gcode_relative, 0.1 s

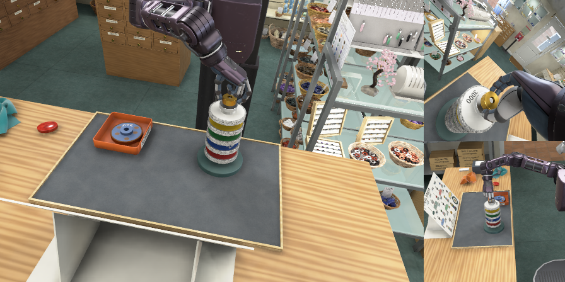R 534 31 240, -1 0 -100, -5 100 0, 37, tips 12 14 104, 20 64 105, 5 64 105, -9 34 55, -18 33 49. Base. Camera 1192 36 661, -75 -4 -66, -14 99 10

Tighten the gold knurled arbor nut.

G91 G1 X-0.4 Y-0.2 Z-0.1 A0.2 B0.0 C0.2 S29.6
M100 (thumb) 0.1 1.4 0.1
M100 (index) 0.0 -2.1 0.0
M100 (middle) 0.0 -2.4 0.0
